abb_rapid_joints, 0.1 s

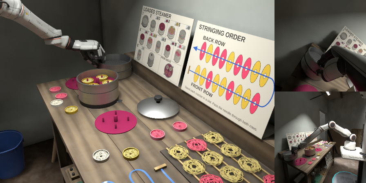R joints -31 54 73 -97 46 101, 848 291 84, 37 -11 -92, 88 -28 38, 0, tips 21 56 176, 34 76 178, 10 76 178, -14 60 80, -31 59 72. Torso joints 527. Base. Camera 97 -898 613, 59 67 -45, 75 -66 -1
MoveAbsJ [-30.5,54.1,73.1,-97.5,46.5,101.2], vmax, fine, tool0;
g_MoveTo 0.0;
Set_thumb [21.3,55.7,175.9];
Set_index [33.5,76.1,177.5];
Set_middle [9.5,76.4,177.6];
Set_ring [-14.2,60.2,79.6];
Set_little [-31.0,59.5,72.3];
Set_torso [526.9];
Set_base [0.0,0.0,0.0];

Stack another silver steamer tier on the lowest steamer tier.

MoveAbsJ [-30.6,52.9,73.5,-96.6,46.9,100.0], vmax, fine, tool0;
Set_thumb [24.2,77.0,167.7];
Set_index [31.1,66.3,173.5];
Set_middle [8.3,65.8,172.6];
Set_ring [-14.4,60.6,79.2];
Set_little [-30.4,59.4,72.2];
Set_base [0.1,0.2,0.0];
